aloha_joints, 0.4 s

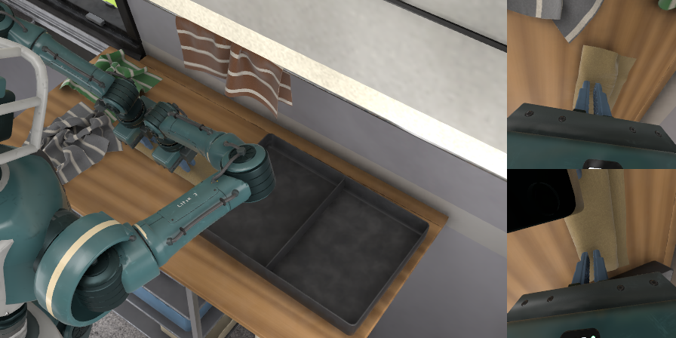R joints 94 16 -110 97 74 -69 -3, 480 -22 40, 28 0 -96, 96 -1 28, 9. L joints 99 27 -117 105 74 -63 -7, 480 96 40, 29 0 -96, 96 -1 29, 9. Torso joints 382. Base. Camera -255 -763 1290, 51 38 -78, 60 -80 0
[1.720, 0.478, -2.039, 1.832, 1.286, -1.100, -0.127, 0.08, 1.632, 0.282, -1.921, 1.694, 1.286, -1.201, -0.057, 0.08, 0.382, 0.000, 0.000, 0.000]

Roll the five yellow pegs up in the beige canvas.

[1.710, 0.475, -2.042, 1.830, 1.276, -1.095, -0.122, 0.09, 1.621, 0.278, -1.926, 1.688, 1.278, -1.194, -0.056, 0.09, 0.382, 0.000, 0.000, 0.000]
